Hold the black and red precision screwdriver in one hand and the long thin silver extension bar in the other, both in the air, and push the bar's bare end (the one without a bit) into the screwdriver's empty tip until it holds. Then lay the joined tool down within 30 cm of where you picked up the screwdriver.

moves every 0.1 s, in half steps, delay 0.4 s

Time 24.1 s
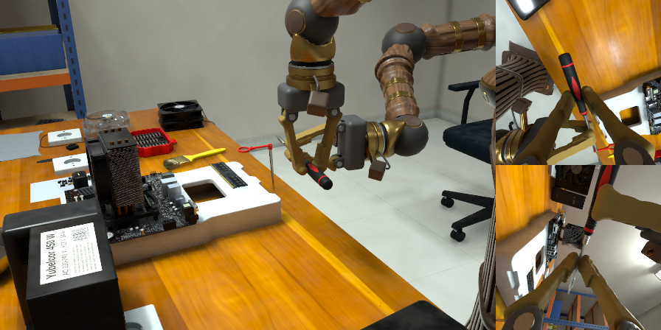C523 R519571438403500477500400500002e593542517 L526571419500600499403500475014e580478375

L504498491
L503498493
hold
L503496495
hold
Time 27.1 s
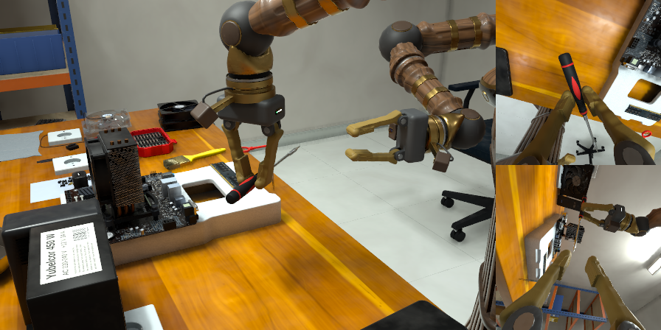C523 R546571444403500475500400500026e593541524 L502575412502600501422501563014e566495373

L486556493499540502500
L491572496500524500500e460562536
L495586496500512500500e460566536
L499590497e461570534
L504584497e465562536
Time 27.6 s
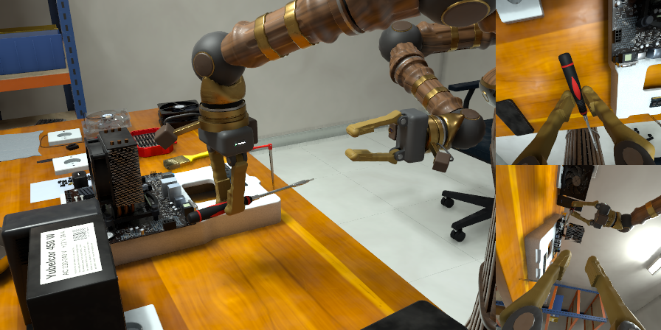C523 R546570444403500475500400500026e593541524 L495584411502600501456500590014e561503375

L505570498
L505554498
L505534498
hold
hold
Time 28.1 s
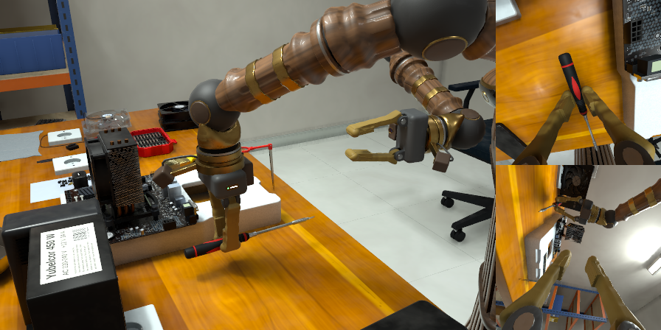C523 R546571444403500475500400500026e593541524 L494601410502600501461500592014e557511377

hold
hold
hold
L504500497
L504502497
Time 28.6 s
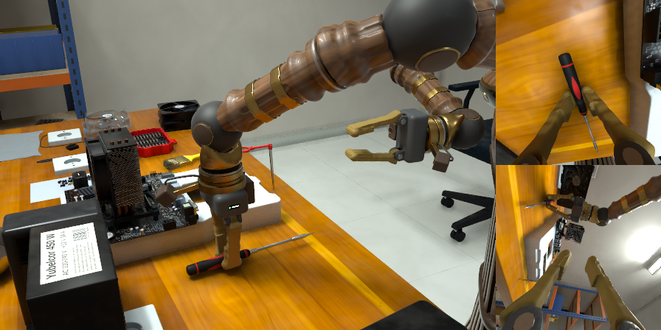C523 R546570444403500475500400500026e593541524 L494605411502600501461500592014e556513378

L504506497
L505508498
L506508496
L506508496
R502498501 L505498498
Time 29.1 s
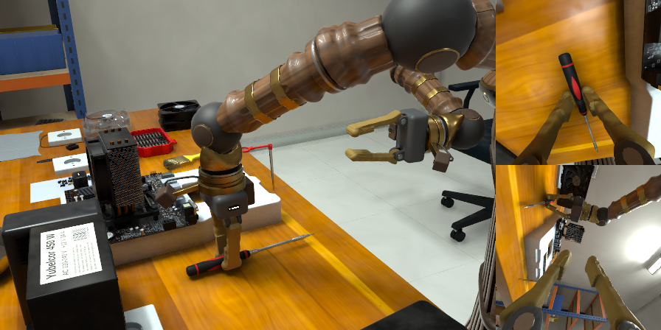C523 R546571444403500475500400500026e593541524 L494606410502600501461500592014e555514378

hold
hold
R503498499
hold
hold
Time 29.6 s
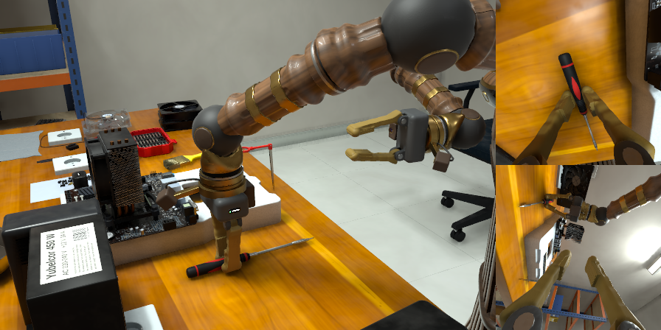C523 R546570444403500475500400500026e593541524 L494607411502600501461500592014e555514378

L506498496500500500520
hold
hold
hold
L504496497
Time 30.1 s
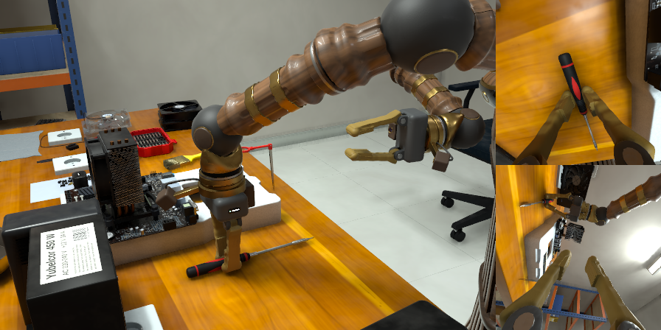C523 R546570444403500475500400500026e593541524 L494607411502600501461500592014e555514379

L504482497
L504464497
L507438499
L513416502
L523400507
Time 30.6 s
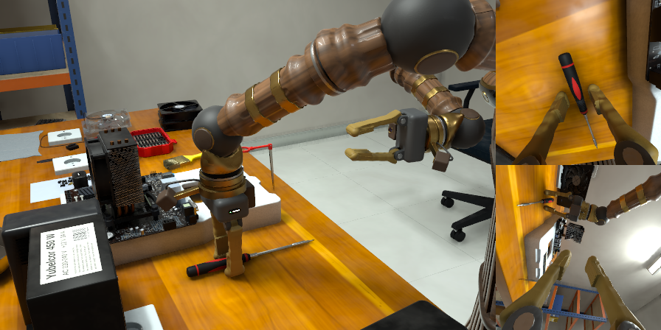C523 R546570444403500475500400500026e593541524 L494607410502600501461500592034e555514378

L537394511e513460504
L546398516e517460502
L554410517e515464501
L554424517e513468506
L550436516e509474509
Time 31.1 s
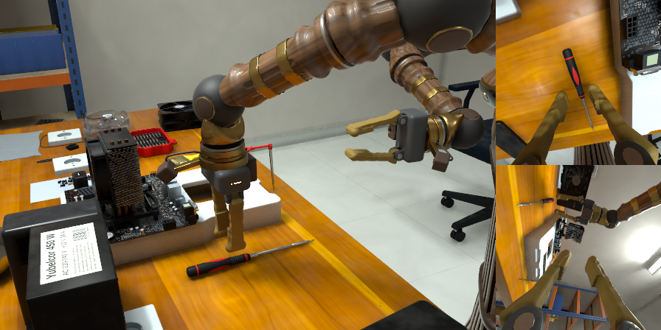C523 R546570444403500475500400500026e593541524 L496592412502600501461499592034e559506376

L542448514e502482514
L535458510
L526470506
hold
hold
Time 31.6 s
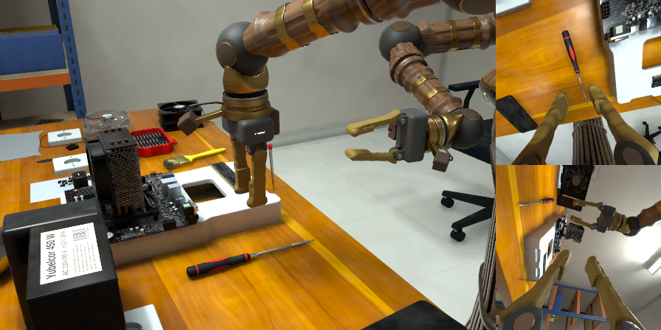C523 R546570444403500475500400500026e593541524 L505578415501600501461500592034e566497371

L507496499
hold
hold
hold
L504498497
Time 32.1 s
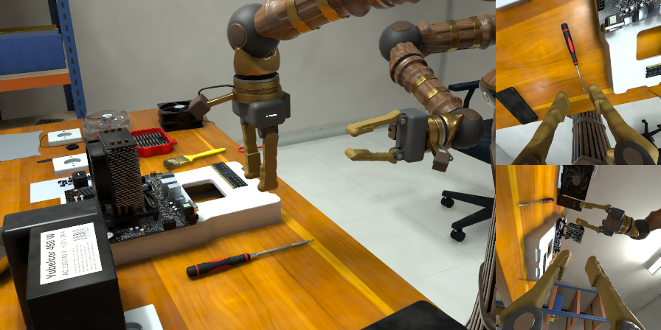C523 R546570444403500475500400500026e593541524 L507574416502600501461500592034e568495370

hold
hold
hold
hold
hold
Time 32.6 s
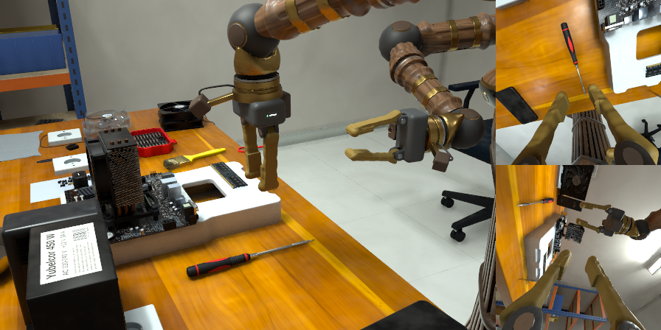C523 R546570444403500475500400500026e593541524 L507574416502600501461500592034e568495370

hold
hold
hold
hold
hold
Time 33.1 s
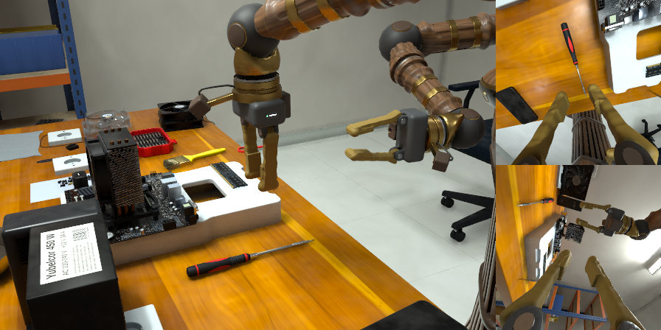C523 R546570444403500475500400500026e593541524 L507574416502600501461500592034e568495370

hold
hold
hold
hold
hold
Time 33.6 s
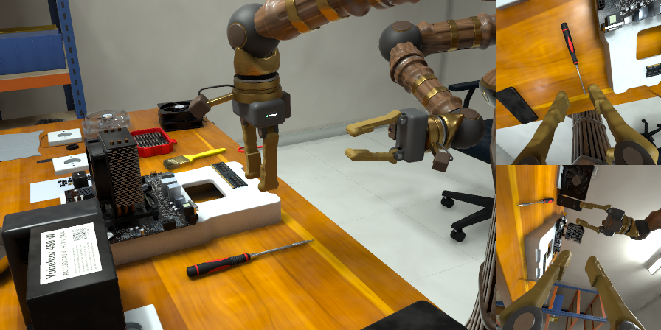C523 R546570444403500475500400500026e593541524 L507574416502600501461500592034e568495370

done
